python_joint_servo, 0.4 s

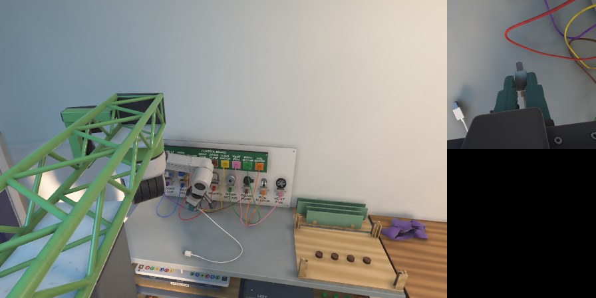R joints -30 80 106 130 -51 -103 -162, 661 -113 159, 40 23 -89, 82 -51 24, 15. Torso joints 539. Base. Camera -387 -212 930, 91 -4 -42, -4 -100 0
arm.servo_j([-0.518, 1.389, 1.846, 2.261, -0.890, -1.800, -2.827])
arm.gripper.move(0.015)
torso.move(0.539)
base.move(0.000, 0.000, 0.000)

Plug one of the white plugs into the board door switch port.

arm.servo_j([-0.990, 1.351, 1.680, 2.480, -0.706, -1.459, -2.677])
arm.gripper.move(0.000)
